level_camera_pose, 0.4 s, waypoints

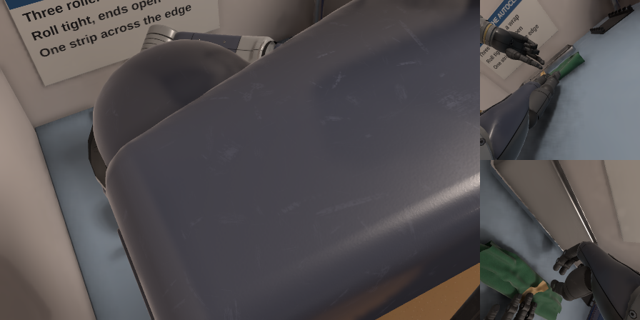R -94 733 699, 51 84 -18, -34 39 85, 16, tips 15 31 124, 24 63 125, 6 62 125, -10 41 65, -21 39 60. L -17 827 563, -17 92 35, 40 39 -83, 30, tips 56 -104 74, 27 -144 96, 5 -153 102, -18 -145 97, -40 -123 85. Base. Camera 1643, -3 78 62, 100 3 0
R477683425551584482466539585016t500500500i500500500m500500500r500500500l500500500 L496707391483592535540539417030t500500500i500500500m500500500r500500500l500500500 B500500500

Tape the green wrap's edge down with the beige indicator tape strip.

R477683425551584483466539586016m501500500r500499500 L496707391484593534541537417027t500500501i500501501m500506506l500499500 B499500500
